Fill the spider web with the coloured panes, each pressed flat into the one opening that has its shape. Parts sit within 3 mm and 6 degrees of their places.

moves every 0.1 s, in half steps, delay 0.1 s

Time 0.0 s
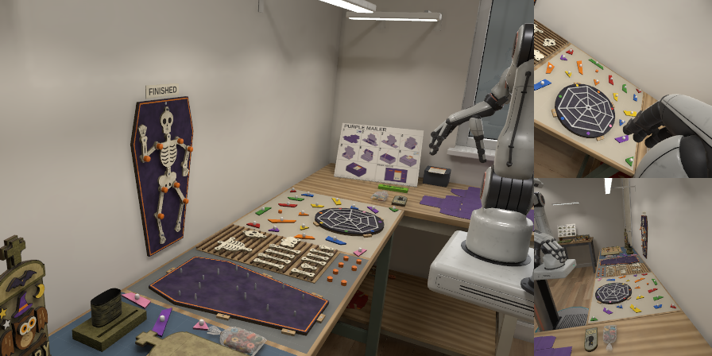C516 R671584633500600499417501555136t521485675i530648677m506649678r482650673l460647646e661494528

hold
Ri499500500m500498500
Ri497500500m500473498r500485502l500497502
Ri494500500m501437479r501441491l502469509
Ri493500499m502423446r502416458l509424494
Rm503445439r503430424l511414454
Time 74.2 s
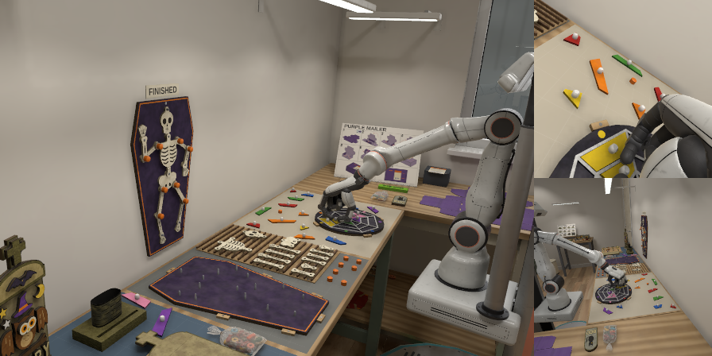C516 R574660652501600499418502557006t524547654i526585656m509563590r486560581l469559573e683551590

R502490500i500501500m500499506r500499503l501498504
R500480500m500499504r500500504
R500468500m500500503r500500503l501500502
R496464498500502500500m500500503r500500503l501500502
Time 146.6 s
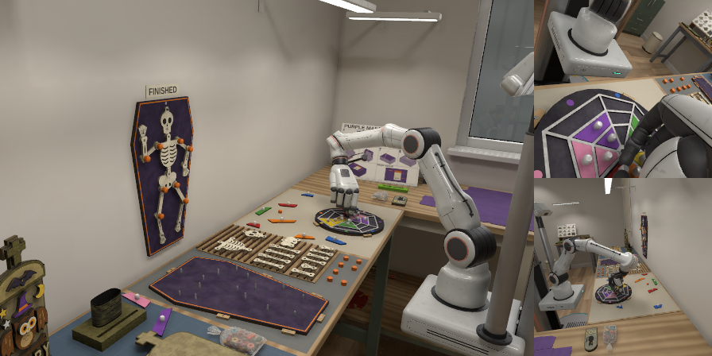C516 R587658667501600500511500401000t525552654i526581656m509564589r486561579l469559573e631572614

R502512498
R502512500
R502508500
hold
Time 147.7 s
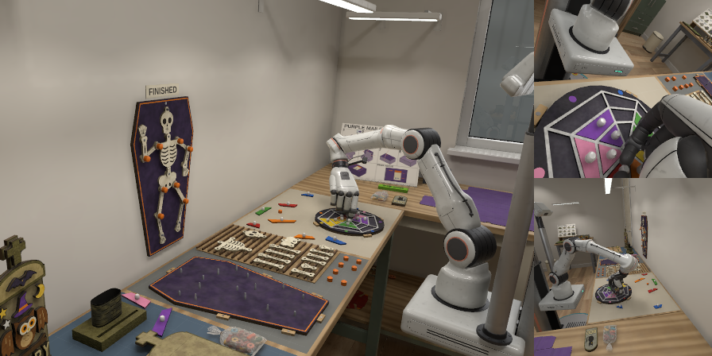C516 R587660667501600500511500401001t524551654i526583656m509564589r486561579l469559573e630572614

Rt500496500i500503500
Rt500496500
R500496498t500498500
R500490498m500499504r500499502l500499502
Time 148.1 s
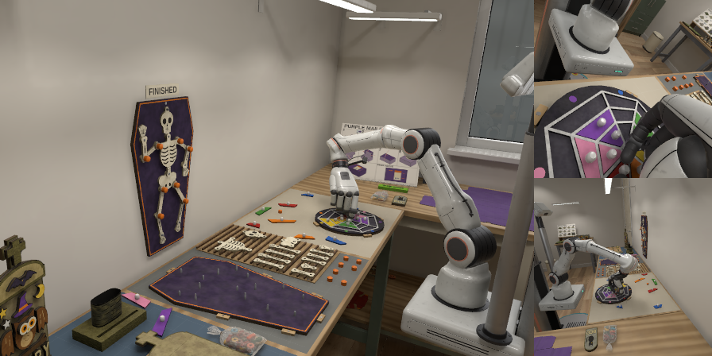C516 R587660667501600500511500401007t524547654i526586656m509564589r486561579l469559573e630572614

R502482498i499501500m500498509r501495505l500499504
R502472500m500497511r500497508l500498504
R502464502500498500500m500499510r500499505l501498508
R505464508500490500500t500499501m500500503r500500503
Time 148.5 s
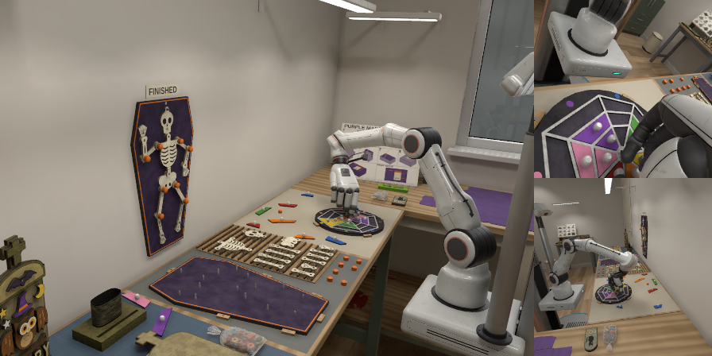C516 R587656667501600500511500401006t524546654i525587656m509561599r486557586l469557577e631571614

R510474517500478500500m500500503r500501505l500501504
R515486533500462500500m499501503l501500503
R520498546500448498500r500501504
R523502554500440498500r500500503l501498502
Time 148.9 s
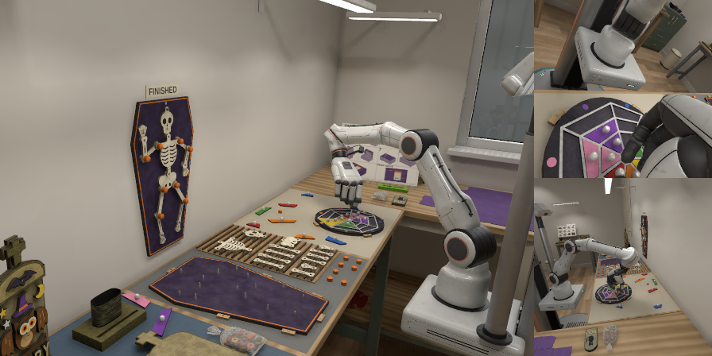C516 R589651673500600500532500405007t524545655i525587656m509561604r486558591l469557583e629573615

R525502554500436498500r500499502
R525502556502434498500m500500501
R525504556502436496500
R525510556502438496500
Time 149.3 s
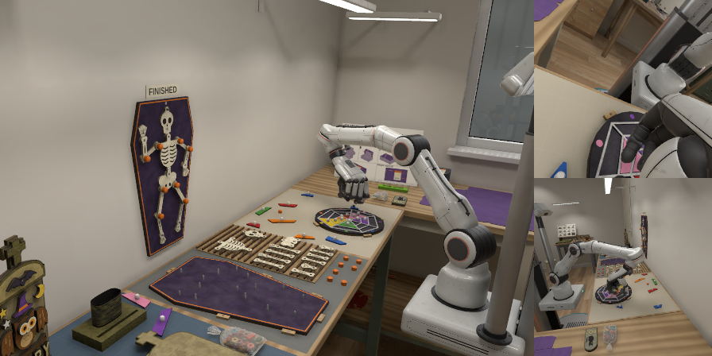C516 R594651685500600499572500430008t524545655i525588656m509561605r486557593l470555585e625579619

R522514550502442498500
R515512537502456500500
R510508523502474500500
R505504510504486498500
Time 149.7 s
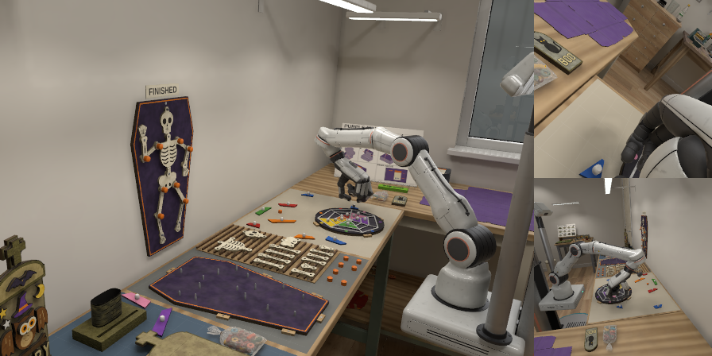C516 R598654695500600499592499460008t524545655i525588656m509561605r486557593l470555585e624580619

hold
R500498498502500500500
hold
hold
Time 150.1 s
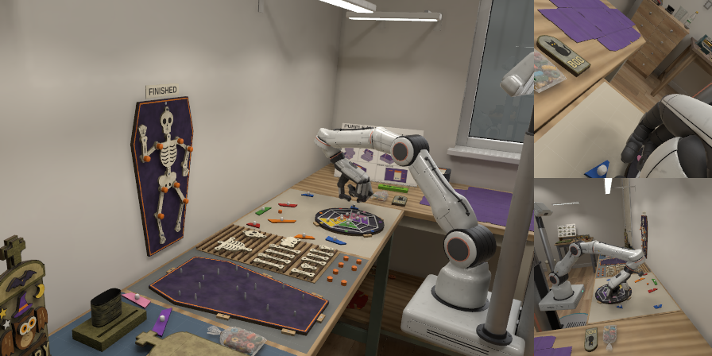C516 R598655696501600500593499464008t524545655i525588656m509561605r486557593l470555585e624579618

R502506504
R505514510
R510520517
R510520519t500502500i500498501
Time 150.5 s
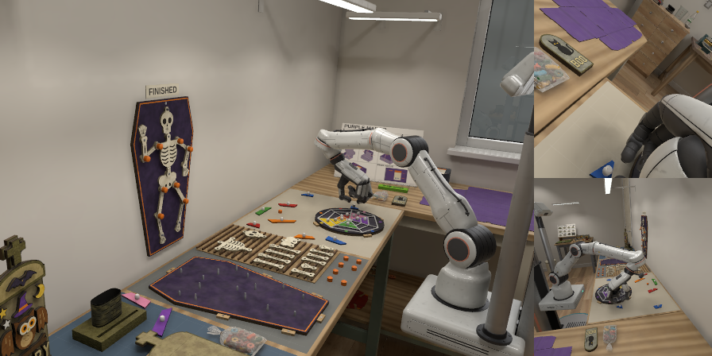C516 R599657697501600500593499464008t524545655i525588656m509561605r486557593l470555585e623580619

R507520513t500502499i500499500
R505518506t500502500
R502514500t500501499i500498499
R500508498t500503499i500496499m500501498r500500498l501501498
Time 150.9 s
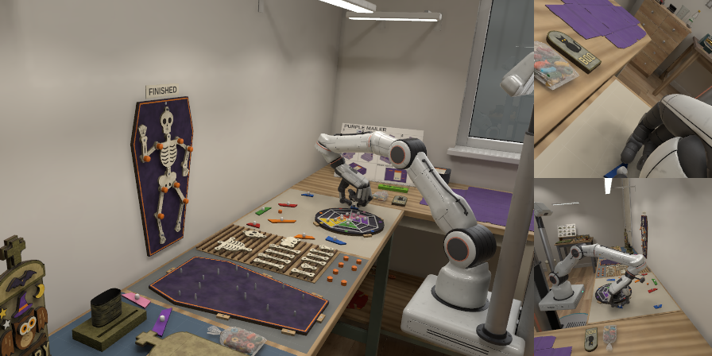C516 R600662700501600500593499464005t524547655i525587656m509561605r486557593l470555585e623583622

Rt500499500i499500500m500501501r500500501l501500500
Rt500501500i500498500m500501500r500500499l500500499
Rt501503499i501497499m500500496r500501496l500501497
Rr500500496l501500496
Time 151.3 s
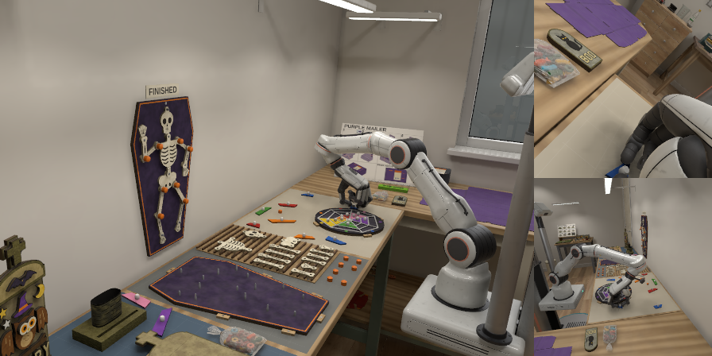C516 R600662700501600500593499464004t524548654i525586656m509562604r486557593l470555584e623583622

Rt500504499i500497499m500500495r500500496l501501496
Ri500498499m500500496r500500496l501501497
Rm500500496r500500496l501501497
Ri500499500m500500496r499501496l500501497
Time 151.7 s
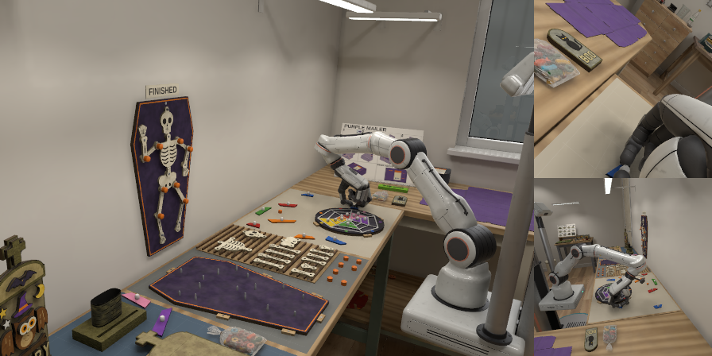C516 R600662700501600500593499464000t525552653i526582655m509562597r486557587l470557579e623583622

Rm500501496l500501497
Rm500501498r499502498l500501499
Rt500501500
Ri500498500m500500501r500501500
R502494500
